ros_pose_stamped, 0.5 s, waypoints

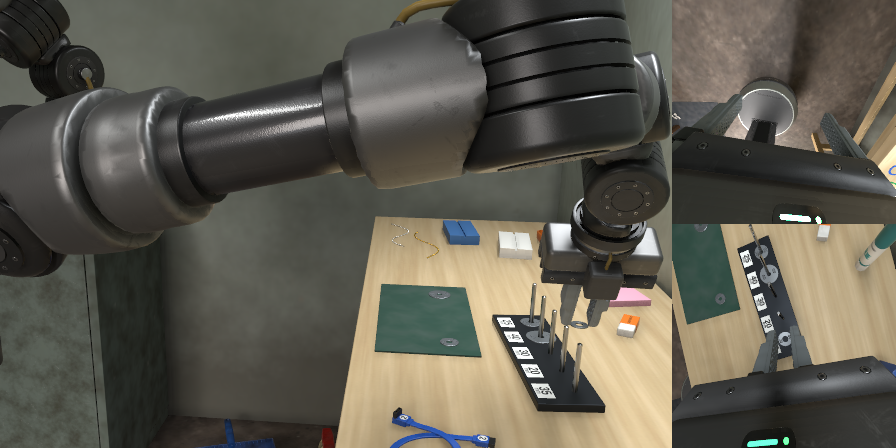R 400 -713 104, 50 4 -87, 9 -100 0, 18. L 454 -51 144, 0 0 -100, 0 -100 0, 110. Camera -375 -604 399, 94 21 -26, 22 -97 1
right_pose: {position: {x: 0.3999, y: -0.7134, z: 0.1039}, orientation: {x: -0.965, y: -0.042, z: -0.259, w: 0.011}}
right_gripper: {position: 0.0184}
left_pose: {position: {x: 0.4536, y: -0.0512, z: 0.1441}, orientation: {x: -1.000, y: 0.000, z: 0.000, w: 0.001}}
left_gripper: {position: 0.1100}

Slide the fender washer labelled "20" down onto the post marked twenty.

right_pose: {position: {x: 0.4410, y: -0.7054, z: 0.0934}, orientation: {x: -0.965, y: -0.042, z: -0.259, w: 0.011}}
right_gripper: {position: 0.0096}
left_pose: {position: {x: 0.4543, y: -0.0513, z: 0.1438}, orientation: {x: -1.000, y: 0.000, z: 0.000, w: 0.000}}
